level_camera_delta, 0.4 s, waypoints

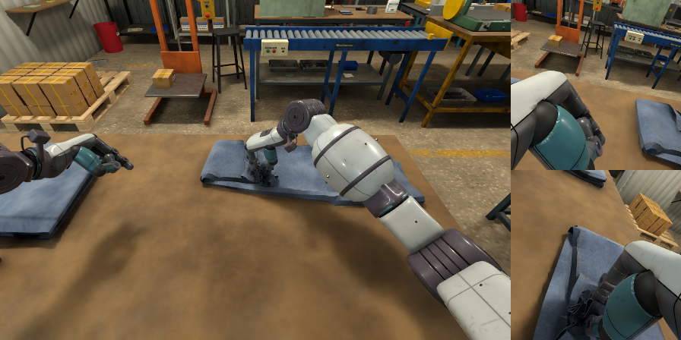R 16 552 596, 0 100 0, -90 0 43, 7, tips 22 37 153, 31 62 155, 6 65 155. L -340 431 476, 65 73 20, 30 0 -95, 0, tips 30 -55 100, 26 -60 154, 9 -54 93. Base. Head 0 43. Camera 592, 0 68 73, 100 0 0

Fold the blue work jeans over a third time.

R500476505496507502493t504541484i497474487m501485492 L500500500t500500500i500501500m500499500
